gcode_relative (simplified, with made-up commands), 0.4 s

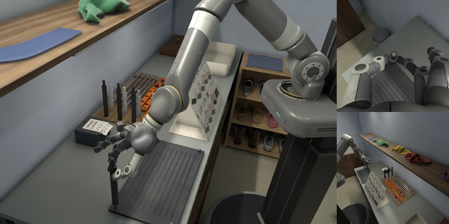R 727 211 186, 61 21 -76, 34 -94 1, 17, tips 0 -21 176, 30 97 176, 0 19 177, -30 97 176. Base. Camera 676 863 820, -13 -83 -54, -99 12 5

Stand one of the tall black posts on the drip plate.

G91 G1 X0.0 Y0.5 Z-10.9 A0.0 B0.0 C0.0 S2.2
